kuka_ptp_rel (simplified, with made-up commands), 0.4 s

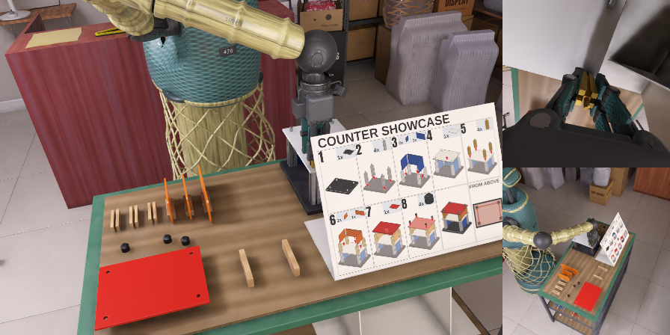R joints 118 21 56 98 -65 -66 -17, 742 7 964, 0 1 -100, 99 -16 0, 22. Torso joints 611. Camera 1474 -425 1491, -78 29 -56, 39 92 -8

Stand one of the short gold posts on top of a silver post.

PTP_REL {A1 -2.53, A2 1.40, A3 3.53, A4 0.00, A5 -2.59, A6 -2.83, A7 0.72}
GRIP(38.8)
